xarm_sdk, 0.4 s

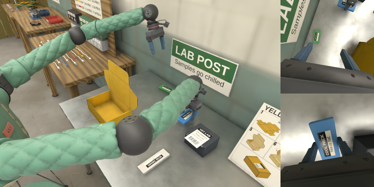R 1005 -119 52, -1 0 -100, 35 -94 -1, 58. L 962 194 322, 15 -27 -95, -91 -42 -2, 83. Base. Camera 475 -776 787, 29 76 -59, 93 -36 -1
right.set_servo_cartesian([1004.9, -118.5, 51.6, -179.7, 0.3, 20.3])
right.set_gripper_position(447)
left.set_servo_cartesian([962.2, 193.9, 322.3, -178.8, -17.9, -65.4])
left.set_gripper_position(638)
base.move(0.0, 0.0, 0.0)

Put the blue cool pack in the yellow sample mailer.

right.set_servo_cartesian([944.0, -99.9, 133.6, -179.8, 0.2, 19.9])
right.set_gripper_position(427)
left.set_servo_cartesian([961.1, 194.2, 323.3, -178.7, -17.9, -65.5])
base.move(0.1, 0.2, 0.0)
